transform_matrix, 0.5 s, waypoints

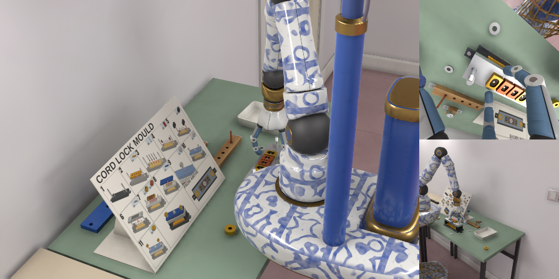R 250 -230 84, 2 2 -100, -5 100 1, 114, tips 0 -118 121, 33 18 149, -34 19 150. Base. Camera -344 1198 1209, 40 -71 -57, -89 -46 -5
matrix: -0.999 -0.047 0.020 0.250 -0.046 0.999 0.015 -0.230 -0.020 0.014 -1.000 0.084; gripper: 0.114; thumb: 0.000 -0.118 0.121; index: 0.033 0.018 0.149; middle: -0.034 0.019 0.150
base: 0.000 0.000 0.000

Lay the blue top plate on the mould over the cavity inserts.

matrix: -0.994 -0.108 0.011 0.260 -0.108 0.994 0.019 -0.218 -0.013 0.018 -1.000 0.119; gripper: 0.094; thumb: 0.000 -0.057 0.147; index: 0.047 0.028 0.147; middle: -0.047 0.027 0.146
